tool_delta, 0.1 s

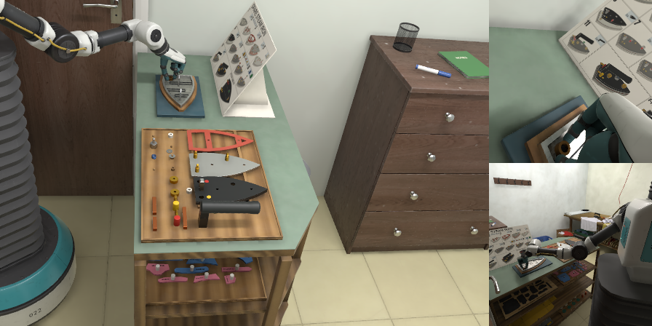R -147 942 1684, 0 100 1, 80 0 60, 9, tips 15 28 124, 16 59 126, 6 45 63, -10 43 56, -22 42 51. Base. Camera 979, 8 61 79, 99 -13 0

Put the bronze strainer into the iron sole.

R500500501500500500509t500495500i499509499m500499506r500500504l501497503 B500500500
